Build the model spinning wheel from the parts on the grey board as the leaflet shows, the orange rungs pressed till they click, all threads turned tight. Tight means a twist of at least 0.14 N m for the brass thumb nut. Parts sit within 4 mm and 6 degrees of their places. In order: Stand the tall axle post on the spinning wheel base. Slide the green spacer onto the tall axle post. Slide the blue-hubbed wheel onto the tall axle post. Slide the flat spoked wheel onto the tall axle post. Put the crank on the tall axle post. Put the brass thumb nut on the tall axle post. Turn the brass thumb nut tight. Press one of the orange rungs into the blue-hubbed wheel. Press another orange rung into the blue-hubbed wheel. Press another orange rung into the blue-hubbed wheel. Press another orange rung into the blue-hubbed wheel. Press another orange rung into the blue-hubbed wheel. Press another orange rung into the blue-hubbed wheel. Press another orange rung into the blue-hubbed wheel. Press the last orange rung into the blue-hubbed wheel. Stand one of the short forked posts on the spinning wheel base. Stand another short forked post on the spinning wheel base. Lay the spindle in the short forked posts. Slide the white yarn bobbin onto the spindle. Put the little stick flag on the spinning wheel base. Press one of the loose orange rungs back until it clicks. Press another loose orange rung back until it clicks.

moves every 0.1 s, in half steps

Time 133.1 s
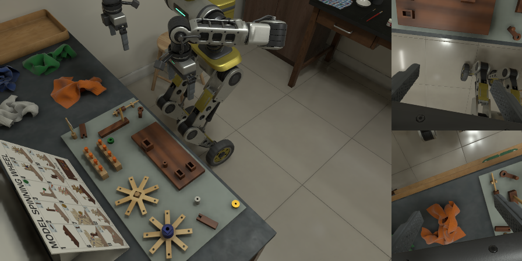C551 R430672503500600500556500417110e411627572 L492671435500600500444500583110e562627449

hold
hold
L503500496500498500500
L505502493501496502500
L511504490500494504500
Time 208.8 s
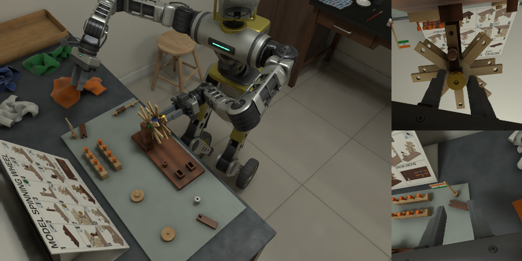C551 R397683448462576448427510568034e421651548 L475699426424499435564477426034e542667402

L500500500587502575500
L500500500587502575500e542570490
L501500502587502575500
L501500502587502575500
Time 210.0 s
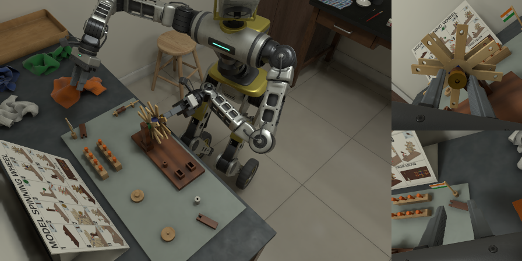C551 R397683448462576448427510568034e421651548 L475699426425499434454572552034e566710410

L500500500587502575500
L500500500587504575500e524544539
L501500502587504575500
L501500502589502574500e521540547
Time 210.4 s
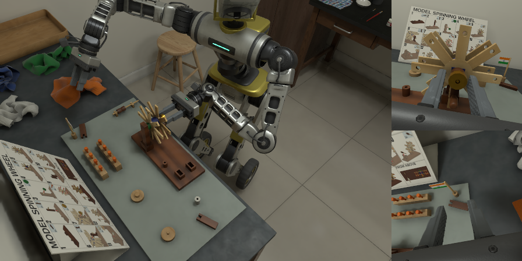C551 R397683448462576448427510568034e421651548 L475699426424499435435506576034e571721419

L500500500569500557500
L500500500533500530500
hold
hold
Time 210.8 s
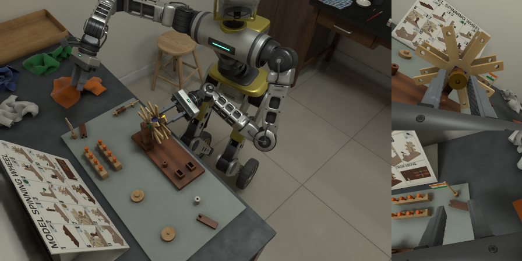C551 R397683448462576448427510568034e421651548 L475699426424498435439465571034e573725425

hold
L500500500499500498483
hold
hold
hold
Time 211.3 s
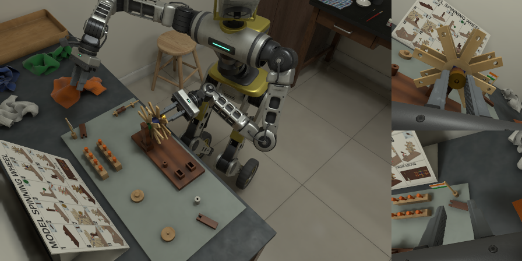C551 R397683448462576448427510568034e421651548 L475699426424499435439466571024e573724424

L498500501480500483500
L498498501445500454500e485474465
L498498501421500432490
L498498501413500425500e475454450
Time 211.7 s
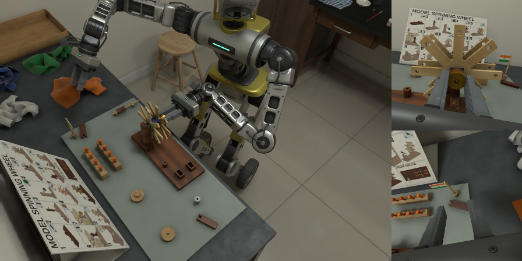C551 R397683448462576448427510568034e421651548 L475699426424499435436520574024e570720419

L500500500411498426500
L500500500411498424500e473448455
L500500500411500424500
L500500500411500424500e472444462
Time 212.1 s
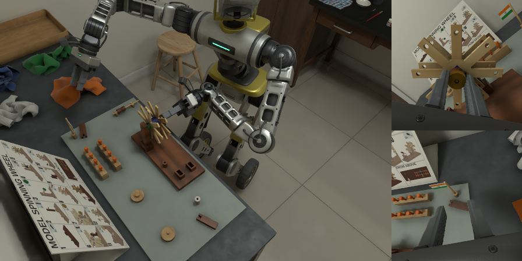C551 R397683448462576448427510568034e421651548 L475698426424499435468588535024e565709409

L500500500411498424500
L498500501412498423500e465438471
L498500501413498425500
L500500500413500425500e465434479
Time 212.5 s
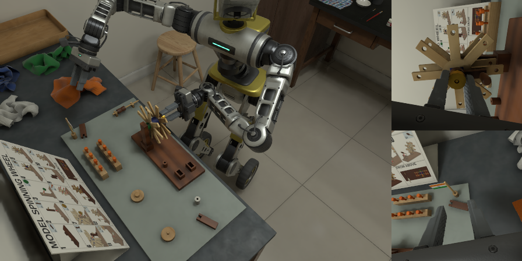C551 R397683448462576448427510568034e421651548 L475698426424499435516597480024e558697403

L500500500412500423500
L500500500411498424500e461428488
L500502500411498424500
L500502500412498423500e456424502
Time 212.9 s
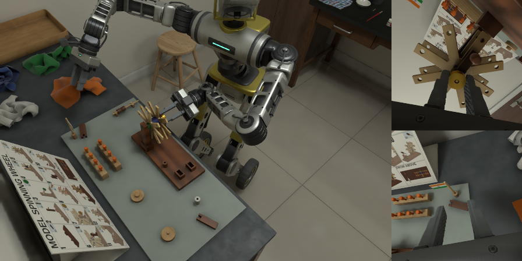C551 R397683448462576448427510568034e421651548 L475698426424498435561533428024e550681400

L500502500412498423500
L498502501412498423500
L498500501413498425500
Re500502500 L500500500413500425500e456420529
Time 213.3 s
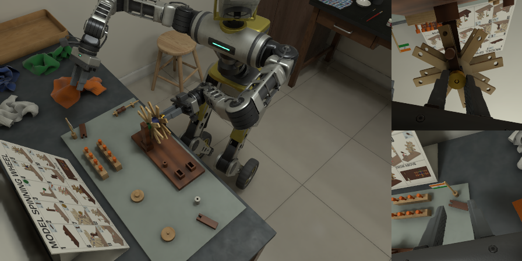C551 R397683448462576448427510568034e421651548 L475698426424499435557450435024e541665403

L500500500412500423500
L500500500411498424500
L500500500430498441500
L500500500468500471500
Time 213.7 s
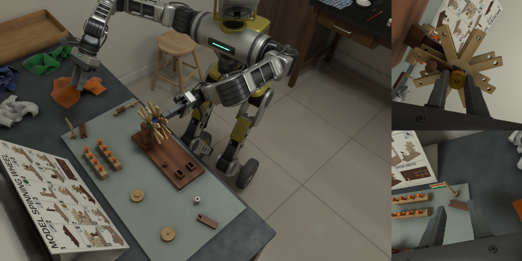C551 R397683448462576448427510568034e421651548 L475698426424499435521405478024e532650411

hold
L500500500500500500500
hold
L498500501500500500510
hold
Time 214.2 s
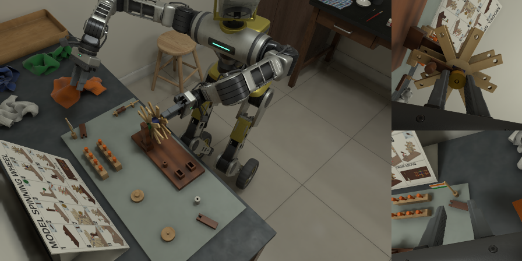C551 R397683448462576448427510568034e421651548 L475698426424499435520404478024e532649412

hold
hold
L500500500520500517500
L500500500555502546500
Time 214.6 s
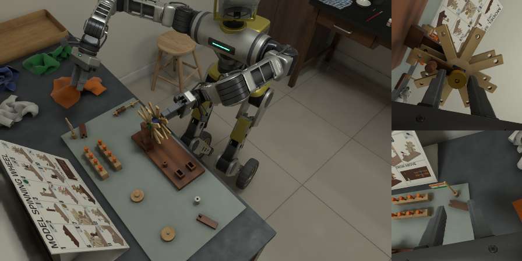C551 R397683448462576448427510568034e421651548 L474698426424499435524407473034e532651411

L502500499579502568500
L500500500587502575500
L500500500587500575500
L500500500587500575500
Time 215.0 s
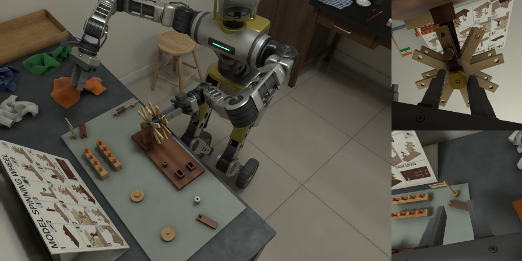C551 R397683448462576448427510568034e421651548 L474698426424499435561462430034e541666403

L500500500587502575500e541574484
L500500500587502575500
L500500500587502575500
L500500500587502575500e541570502
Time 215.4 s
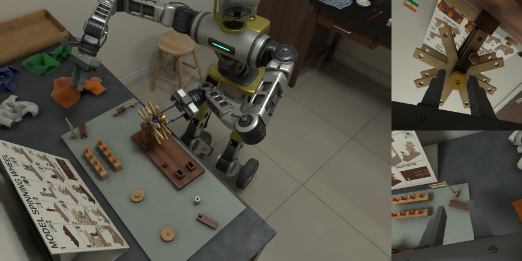C551 R397683448462576448427510568034e421652548 L474698426425499434561535429034e550683400

L500500500587502575500
L500500500587502575500
L500502500587502575500e537564515
L500500500587502575500
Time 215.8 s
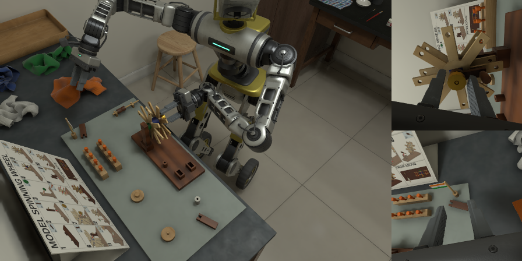C551 R397683448462576448427510568034e421651548 L474699426424499435515597481034e558697403

L500498500587502575500
L500500500587502575500e530556529
L500500500587502575500
L501500502589502574500e527550536
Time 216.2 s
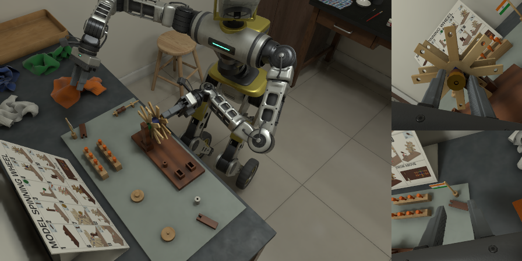C551 R397683448462576448427510568034e421651548 L474698426424499435468588536034e565710410

L503500501589502574500
L500500500587502575500e523546542
L500500500587502575500
L500500500587502575500e521540547
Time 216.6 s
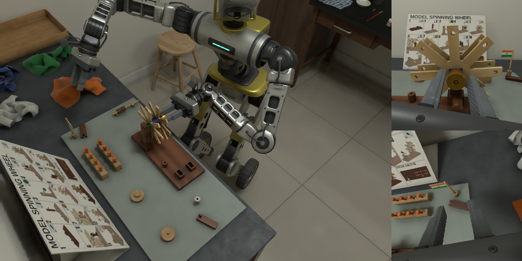C551 R397683448462576448427510568034e421652548 L474698426424499435435511575034e570720419

L501500502567500558500
L500500500534500528500
hold
hold
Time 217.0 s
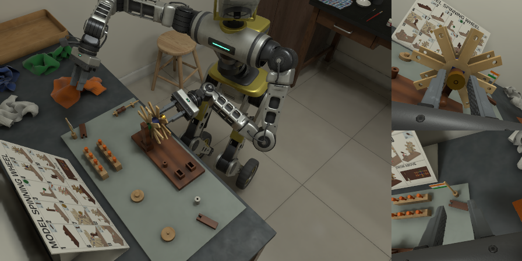C551 R397683448462576448427510568034e421651548 L475698426424499435438470572034e572724424

hold
L500500500500500500483
hold
hold
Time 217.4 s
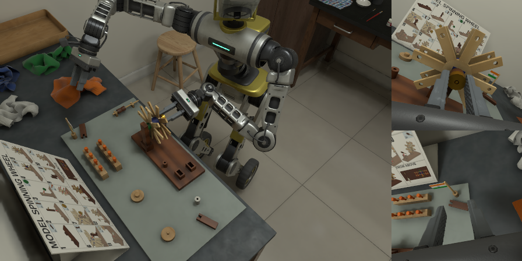C551 R397683448462576448427510568034e421651548 L475698426424499435438470572024e573724424

hold
L500500500479500484500
L500500500445500456490e489474465
L500500500420498435500
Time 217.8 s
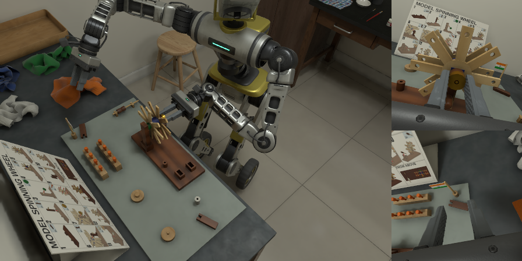C551 R397683448462576448427510568034e421651548 L475699426424498435435493576024e572722421

L500500500414498427500e476456452
L500500500411498426500
L500500500411498426500e476450456
L500500500411498426500
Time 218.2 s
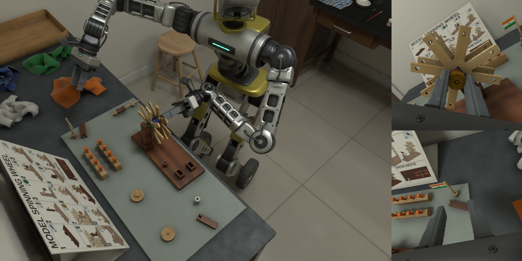C551 R397683448462576448427510568034e421651548 L475699426424498435453570553024e567712411

L500500500413498425500e470444463
L500500500413498425500
L500500500411498426500e468440471
L500500500411498426500
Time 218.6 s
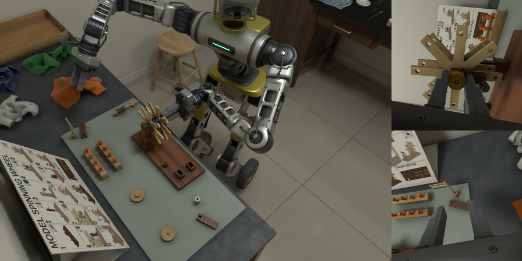C551 R397683448462576448427510568034e421651548 L475699426424498435510598486024e560700404

L500500500413498425500e464436478
L500500500413498425500
L500500500413498425500
L500500500413498425500e461426493
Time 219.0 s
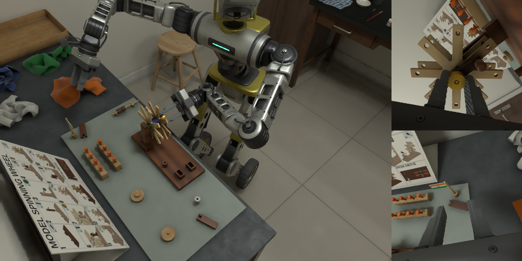C551 R397683448462576448427510568034e421652548 L475699425424498435555552435024e553687400

L500500500413500425500
L500500500413498425500
L501500502413498425500e455424513
L499500503413498425500
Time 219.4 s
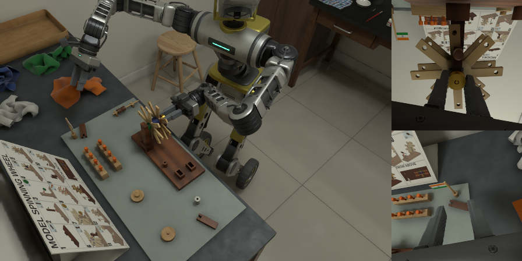C551 R397683448462576448427510568034e421651548 L475699425424498435563469428024e543670401

L500500500413498425500
L500500500414500427500
L500500500413498425500
L500500500433498442500
